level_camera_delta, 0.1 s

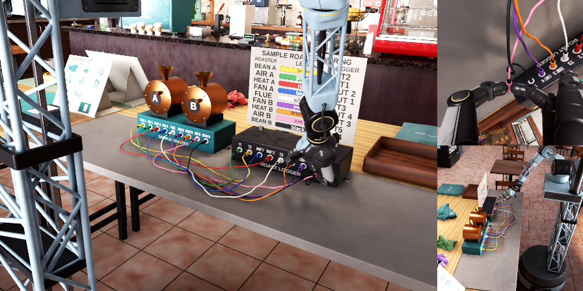R 316 497 1069, 21 84 50, -38 -40 84, 3, tips 0 -16 159, 30 106 171, 0 10 161, -30 95 176. Base. Camera 586, 1 36 93, 100 -3 0

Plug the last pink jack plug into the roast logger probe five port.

R508506512508473505497t500516490i500501499m500475483r500500500 B500500500
